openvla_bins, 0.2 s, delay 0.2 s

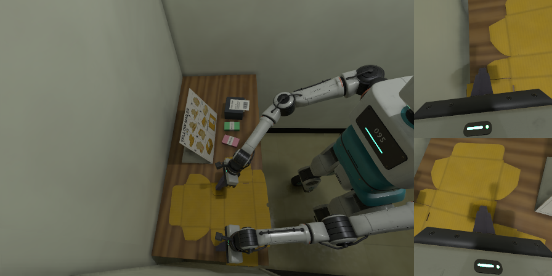R 59 254 1050, -35 66 67, -6 -73 68, 0. L 54 487 905, -34 54 77, -1 -82 58, 0. Base. Camera 1061, -11 -49 -86

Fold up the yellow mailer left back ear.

128 128 128 128 128 128 0 128 128 128 128 128 128 0 128 128 128
